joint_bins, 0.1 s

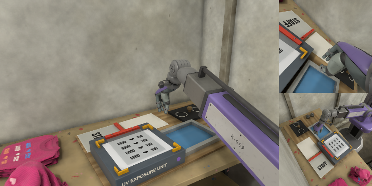R joints 15 108 97 6 -76 -11, 676 -137 144, -8 0 -100, 99 -7 -8, 23, tips 15 29 122, 21 67 123, 4 67 123, -13 63 119, -28 67 108. Torso joints 498. Base. Camera 24 438 531, 78 -54 -33, -58 -81 -4

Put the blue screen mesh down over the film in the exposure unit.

134 123 129 131 132 122 87 128 128 128 128 128 128 128 128 128 128 129 128 128 129 128 128 128 128 128
